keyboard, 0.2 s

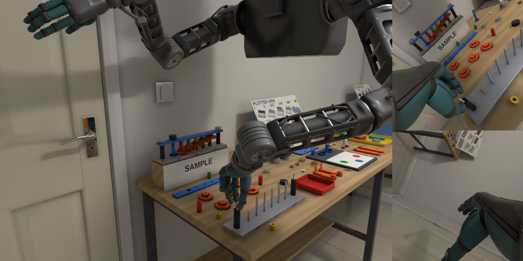R -322 -84 663, -87 44 21, -16 15 -98, 96, tips 15 -12 123, 21 106 124, 4 106 125, -13 107 122. L 103 360 672, 0 100 0, 35 0 -94, 20, tips 15 -30 124, 24 -64 126, 6 -64 125, -10 -40 66. Base. Camera 451, 0 23 97, 100 2 0

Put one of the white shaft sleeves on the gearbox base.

L> d17 r22 w20 z3 thumb 0 1 0 index 0 -1 0 middle 0 -1 0
